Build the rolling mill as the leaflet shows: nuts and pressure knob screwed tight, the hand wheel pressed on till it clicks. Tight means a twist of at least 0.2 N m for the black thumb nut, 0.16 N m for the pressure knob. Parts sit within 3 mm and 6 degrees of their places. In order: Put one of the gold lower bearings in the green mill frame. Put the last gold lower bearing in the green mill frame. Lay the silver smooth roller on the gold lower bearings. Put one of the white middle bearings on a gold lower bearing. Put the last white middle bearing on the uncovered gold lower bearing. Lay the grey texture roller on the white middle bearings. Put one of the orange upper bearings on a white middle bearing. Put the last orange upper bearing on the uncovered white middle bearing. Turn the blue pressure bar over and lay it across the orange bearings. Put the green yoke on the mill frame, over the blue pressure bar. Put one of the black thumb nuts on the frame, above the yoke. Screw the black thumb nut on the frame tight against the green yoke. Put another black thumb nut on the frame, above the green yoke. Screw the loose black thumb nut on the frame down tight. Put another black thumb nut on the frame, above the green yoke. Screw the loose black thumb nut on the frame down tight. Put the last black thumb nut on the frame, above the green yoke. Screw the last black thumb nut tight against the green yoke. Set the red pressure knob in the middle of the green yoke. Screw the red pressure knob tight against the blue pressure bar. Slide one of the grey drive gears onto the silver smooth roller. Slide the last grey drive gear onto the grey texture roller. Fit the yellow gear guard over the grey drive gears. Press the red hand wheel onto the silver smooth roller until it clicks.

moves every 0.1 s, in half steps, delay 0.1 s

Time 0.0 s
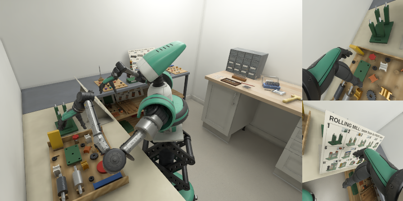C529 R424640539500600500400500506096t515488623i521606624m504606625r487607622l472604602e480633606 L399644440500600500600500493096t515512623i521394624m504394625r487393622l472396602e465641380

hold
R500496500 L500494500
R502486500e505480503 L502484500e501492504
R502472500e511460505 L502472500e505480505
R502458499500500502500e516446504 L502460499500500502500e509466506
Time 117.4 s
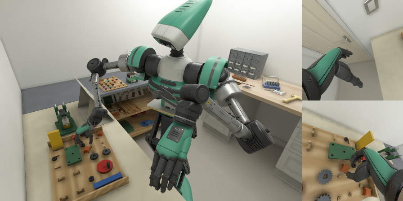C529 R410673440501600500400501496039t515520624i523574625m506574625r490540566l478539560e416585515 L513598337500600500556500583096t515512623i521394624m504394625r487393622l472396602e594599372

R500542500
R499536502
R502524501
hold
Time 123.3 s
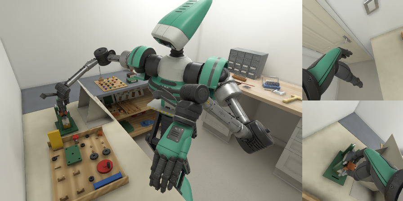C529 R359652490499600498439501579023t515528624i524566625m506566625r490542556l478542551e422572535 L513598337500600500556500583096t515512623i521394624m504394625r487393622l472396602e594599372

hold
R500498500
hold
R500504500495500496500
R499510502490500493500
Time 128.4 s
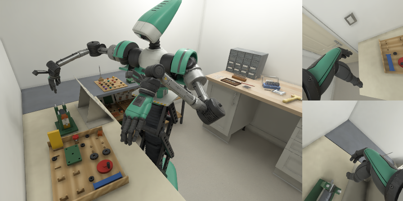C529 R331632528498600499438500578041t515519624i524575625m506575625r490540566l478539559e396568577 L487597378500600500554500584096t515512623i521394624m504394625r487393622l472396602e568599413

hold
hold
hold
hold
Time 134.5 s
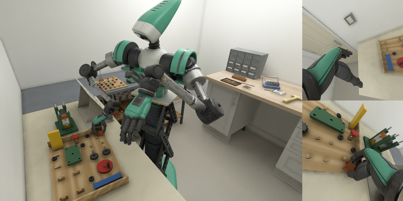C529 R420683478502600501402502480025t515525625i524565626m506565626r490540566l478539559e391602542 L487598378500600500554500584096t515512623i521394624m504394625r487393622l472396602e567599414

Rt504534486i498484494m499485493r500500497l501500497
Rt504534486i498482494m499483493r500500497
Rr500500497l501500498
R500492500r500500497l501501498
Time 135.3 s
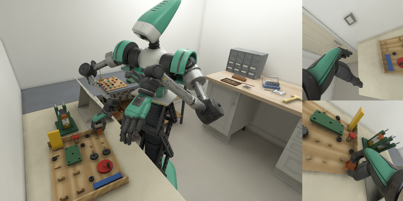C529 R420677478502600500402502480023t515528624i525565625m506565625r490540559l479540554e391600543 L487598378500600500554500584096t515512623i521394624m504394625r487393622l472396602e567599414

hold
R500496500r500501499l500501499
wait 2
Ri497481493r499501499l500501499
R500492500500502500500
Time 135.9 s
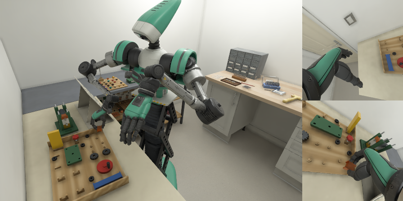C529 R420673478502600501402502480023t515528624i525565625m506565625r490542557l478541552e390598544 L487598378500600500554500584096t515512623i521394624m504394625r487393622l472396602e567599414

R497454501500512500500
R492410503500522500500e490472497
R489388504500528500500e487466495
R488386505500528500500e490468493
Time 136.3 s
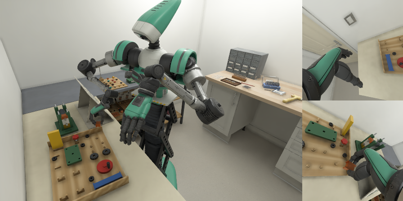C529 R419661479502600500400502491023t515528624i525565625m506565625r490542556l478542551e389596544 L487598378500600500554500584096t515512623i521394624m504394625r487393622l472396602e567599414

R488398505502526501500e487460487
R486408506502524501500e481428479
R477420511502526501500e484418487
R460428518502528501500e489428517
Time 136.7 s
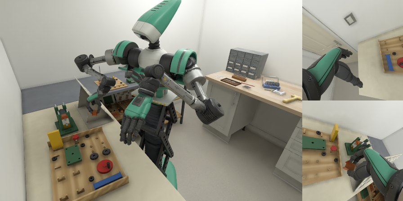C529 R416641480501600500400501509023t515528624i525565625m506565625r490542556l478542551e386586541 L487598378500600500554500584096t515512623i521394624m504394625r487393622l472396602e567599414

R441446528500528500500e500446545
R421466536500528500500e505466570
R409482543500530500500e512482578
R401492546502530501500
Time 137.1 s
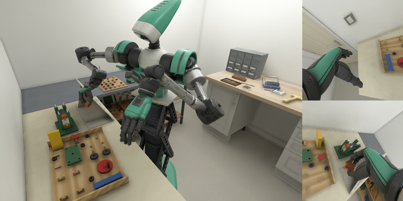C529 R402631486501600500404501529023t515528624i525565625m506565625r490542556l478542551e385574550 L487598378500600500554500584096t515512623i521394624m504394625r487393622l472396602e567599414

R396498546502528501500
R396500546502528501500
R396498546500528500500
R398498547499528502500
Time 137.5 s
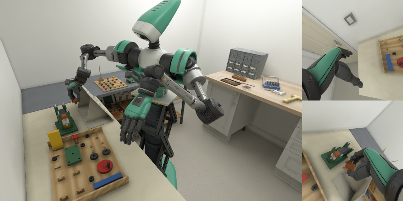C529 R380631495502600501413501549023t515528624i525565625m506565625r490542556l478542551e389572565 L487598378500600500554500584096t515512623i521394624m504394625r487393622l472396602e567599414

R395498548499530502500
R390500550501530503500
R391504548502530501500
R400514543501530503500
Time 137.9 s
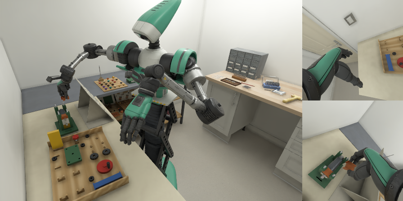C529 R358631505502600501425501566023t515528624i525565625m506565625r490542556l478542551e391571571 L487598378500600500554500584096t515512623i521394624m504394625r487393622l472396602e567599414

R422532535499526502500
R448554523499522502500
R473552513501514503500
R491530504501506503500
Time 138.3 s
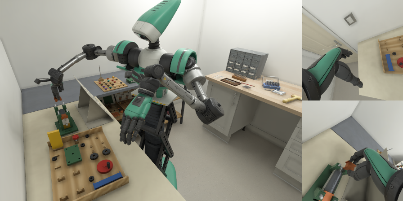C529 R343640512502600501438501579023t515528624i525565625m506565625r490542556l478542551e390572569 L487598378500600500554500584096t515512623i521394624m504394625r487393622l472396602e567599414

hold
hold
R501498498
hold
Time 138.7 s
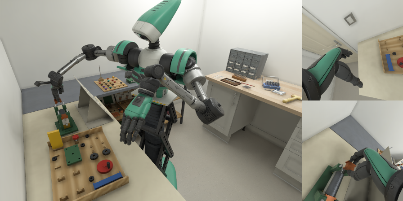C529 R342642512501600501439500579023t515528624i525565625m506565625r490542556l478542551e390573568 L487598378500600500554500584096t515512623i521394624m504394625r487393622l472396602e567599414

hold
R502508501498502499500
R506518501
R505528503
R502534501
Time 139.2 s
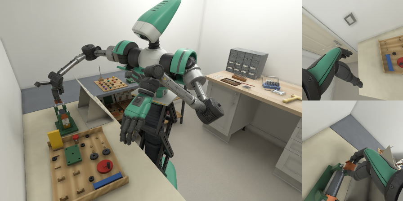C529 R342644512501600500440501580023t515528624i525565625m506565625r490542556l478542551e390573568 L487598378500600500554500584096t515512623i521394624m504394625r487393622l472396602e567599414

R500530500
R500520500
R500514500
R500510500
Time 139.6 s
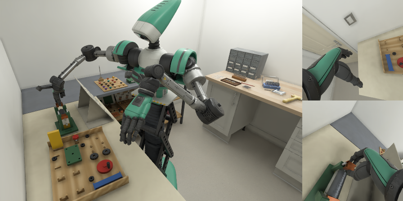C529 R343650512501600500440501580023t515528624i525565625m506565625r490542556l478542551e389574566 L487598378500600500554500584096t515512623i521394624m504394625r487393622l472396602e567599414

R500506500
R500502500
Rt503534486i496481493m500483492r500501500
hold
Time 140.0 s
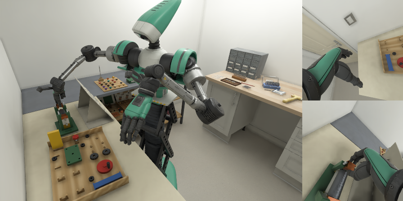C529 R343652512501600500440501580023t515527624i525565625m506565625r490542556l478542551e389575566 L487598378500600500554500584096t515512623i521394624m504394625r487393622l472396602e567599414

hold
R501504498506500505500
R503510499512500508500
R500516500506500505500
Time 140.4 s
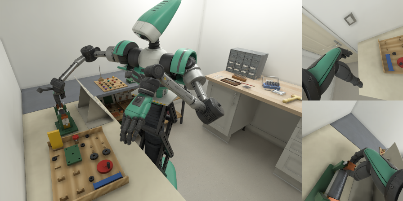C529 R343653512499600503440497580023t515528624i523565625m507565625r490543556l478542551e389575565 L487598378500600500554500584096t515512623i521394624m504394625r487393622l472396602e567599414

R500518500498500499500
R499512502
R499504502496500498500
hold
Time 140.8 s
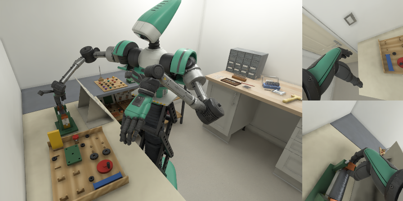C529 R343656512499600503440497580023t515527624i523565625m507565625r490543556l478542551e388576564 L487598378500600500554500584096t515512623i521394624m504394625r487393622l472396602e567599414

hold
Rt502526491i499486496m499487495
R500496500500498500500t500509498i500495499m500496499
R500488500497500496500t500499500i500501500m500501500
R500472500496500496500t500499500i499501500
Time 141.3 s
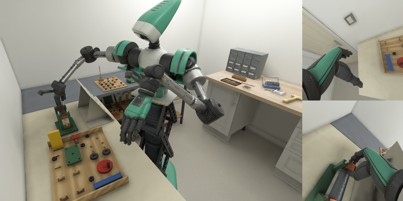C529 R343656512499600502440498580024t515527624i523565626m507565626r490543556l478542551e389576564 L487598378500600500554500584096t515512623i521394624m504394625r487393622l472396602e567599414

R500448500t500499500i499502500m500501500
R502434501498500499500t500496500i500504500m500504500r500499502l500499501
R502452501t500492500i501509500m500509500r500497503l501498503
R500480500t500494500i501507500r500498506l501497504
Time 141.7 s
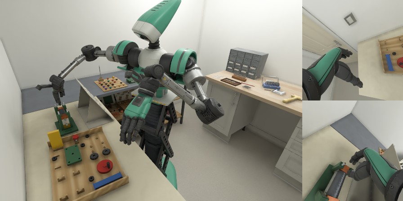C529 R343646512501600500440501580028t514525624i523568626m507567626r490543556l478542551e390574567 L487598378500600500554500584096t515512623i521394624m504394625r487393622l472396602e567599414

Rr500500504l501499505
Rr500500503
Rr500500502l501499502
Rr500500502l500500502
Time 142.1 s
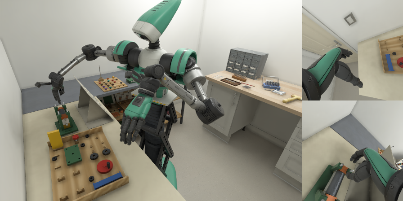C529 R343644512501600500440501580041t514519624i523575626m507575625r490541562l479539557e390573568 L487598378500600500554500584096t515512623i521394624m504394625r487393622l472396602e567599414

Rr500500502l500500502
Rr500500502
R500488500r500500502
R500464500
R500446500
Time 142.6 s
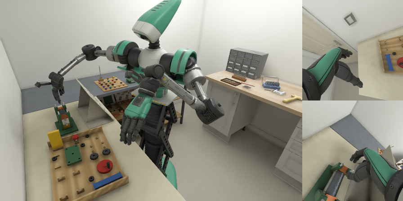C529 R343643512501600500440501580042t514519624i523575626m507575625r490541565l478539559e390573568 L487598378500600500554500584096t515512623i521394624m504394625r487393622l472396602e567599414

R500438500r500499501
R502452501
R500476500
hold
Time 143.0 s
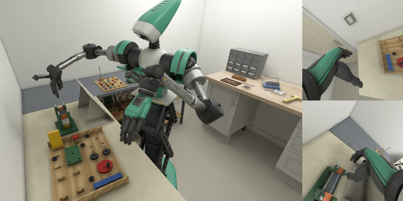C529 R343632512501600500440501580042t514519624i523575626m507575625r490540566l478539559e391572570 L487598378500600500554500584096t515512623i521394624m504394625r487393622l472396602e567599414

hold
R500500500
B501503500
B505513500
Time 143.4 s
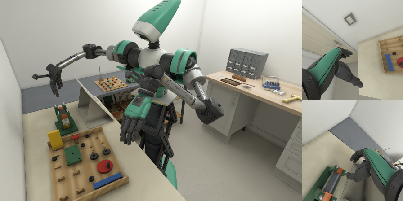C529 R342631512501600500440501580042t514519624i523575626m507575625r490540566l478539559e391572570 L487598378500600500554500584096t515512623i521394624m504394625r487393622l472396602e567599414

B511526500
B516539500
B519549500
B522555499
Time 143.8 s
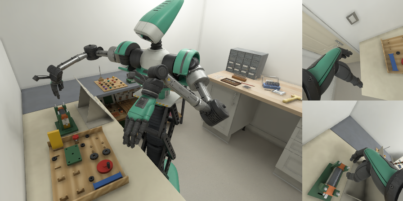C529 R348632505502600499440502580042t514519624i523575626m507575625r490540566l478539559e397572561 L492597371501600499554500584096t515512623i521394624m504394625r487393622l472396602e573599406

B523557499
B522554500
B519548500
B515538499
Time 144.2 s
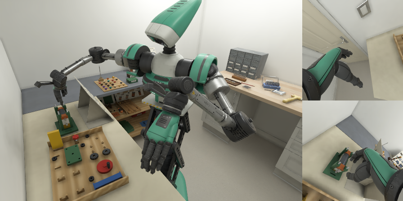C529 R364631483501600500440500580042t514519624i523575626m507575625r490540566l478539559e411572541 L508598348500600500554500584096t515512623i521394624m504394625r487393622l472396602e588599386

B510525499
B505511500
hold
hold
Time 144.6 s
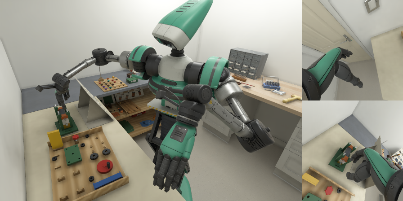C529 R371631473501600501440500580042t514519624i523575626m507575625r490540566l478539559e418572531 L515598338500600501555500584096t515512623i521394624m504394625r487393622l472396602e594599376

hold
hold
hold
hold
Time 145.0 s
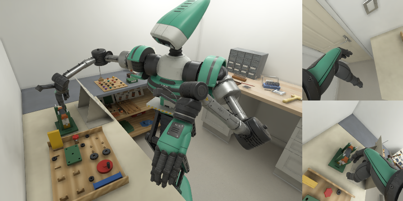C529 R370632474501600500440501580042t514519624i523575626m507575625r490540566l478539559e418572532 L514598340500600500555500584096t515512623i521394624m504394625r487393622l472396602e594599376

hold
hold
R529516470t501501500i500499500m500499500
R560530434500502500500t501505499i500497499m499497499r500500499
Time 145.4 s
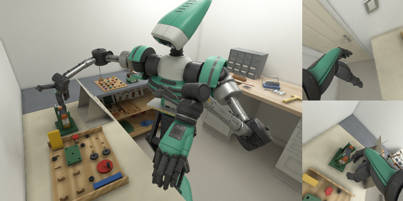C529 R370631474501600500440501580042t514519624i523575626m507575625r490540566l478539559e419572531 L514598339500600500555500584096t515512623i521394624m504394625r487393622l472396602e595599376

R575536417500504500500t500502500i500498500m500498500
R574534419
R574536419498502499500
R574538419498502499500t500499500
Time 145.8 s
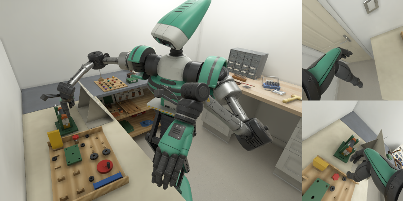C529 R384638459501600500441501581037t515521624i523573625m507573625r490540566l478539559e415575521 L514598339500600500555500584096t515512623i521394624m504394625r487393622l472396602e594599376

R574538419499502497500e489522419
R576538420499502497500
R574536419498504499500
R574536419
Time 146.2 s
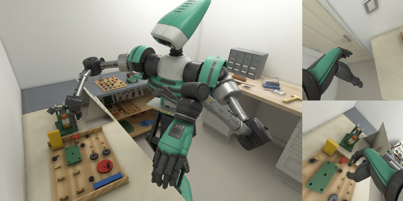C529 R400646442502600499443502582038t515520624i523573626m507573625r490540566l478539559e413580504 L514598340500600500555500584096t515512623i521394624m504394625r487393622l472396602e594599376

R574536419498502499500
R574536419498502499500
R574538419498502499500e529526407
R576538420498502499500
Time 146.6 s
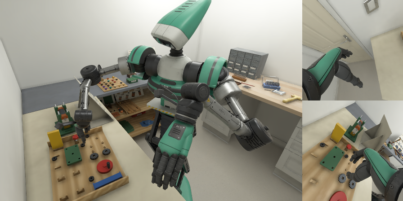C529 R415654425502600498445502583038t515520624i523573626m507573625r490540566l478539559e416588486 L514598339500600500555500584096t515512623i521394624m504394625r487393622l472396602e594599376

R575536417498502499500
R577538418498502499500
R574536419498502499500
R573534422497502501500
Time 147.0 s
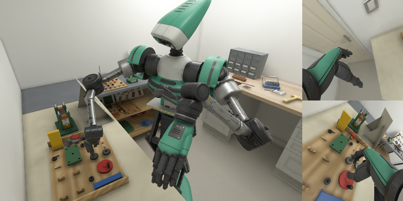C529 R431662408502600498446503584038t515520624i523573626m507573625r490540566l478539559e425594466 L514598339500600500555500584096t515512623i521394624m504394625r487393622l472396602e594599376

R572534424497502501500
R567532429498502499500e579510428
R544520453498502499500
R516506481
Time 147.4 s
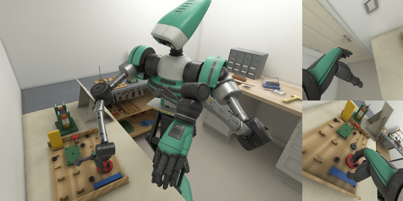C529 R446669392502600498448503585038t515520624i523573626m507573625r490540566l478539559e441599450 L514598339500600500555500584096t515512623i521394624m504394625r487393622l472396602e594599376

hold
R496500503
hold
hold
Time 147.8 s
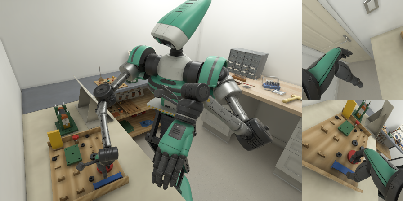C529 R448670389502600497448504585038t515520624i523573626m507573625r490540566l478539559e444599447 L514598339500600500555500584096t515512623i521394624m504394625r487393622l472396602e595598376

hold
hold
hold
R503500499
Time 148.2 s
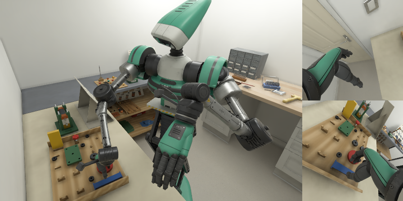C529 R449670389502600497448504585038t515520624i523573626m507573625r490540566l478539559e444599447 L514598339500600500555500584096t515512623i521394624m504394625r487393622l472396602e595598376

hold
hold
hold
R500514500
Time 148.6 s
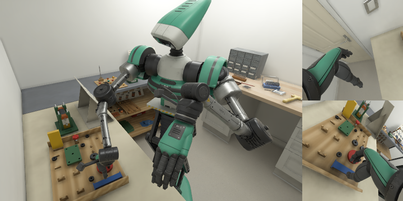C529 R449670389502600497448504585038t515520624i523573626m507573625r490540566l478539559e444599447 L514598339500600500555500584096t515512623i521394624m504394625r487393622l472396602e594598376

R502528501
R502538501498500499500
R503540499
R501540498
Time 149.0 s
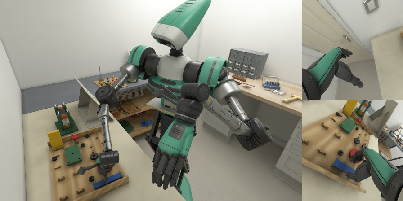C529 R449676389503600496448505585038t515520624i523573626m507573625r490540566l478539559e446601447 L514598339500600500555500584096t515512623i521394624m504394625r487393622l472396602e595598376

R500538500
R499532502
R499524502
R500514500
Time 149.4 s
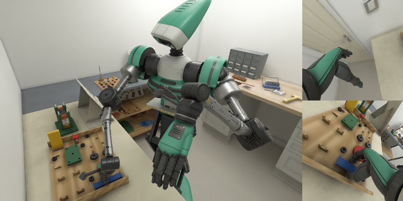C529 R449684389503600496448505585038t515520624i523573626m507573625r490540566l478539559e450604446 L514598339500600500555500584096t515512623i521394624m504394625r487393622l472396602e594598376

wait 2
R500502500500500500500
Rt500503500i500497500m500497500
Rt500505500i500495500m500495500
Ri500494500m500495500
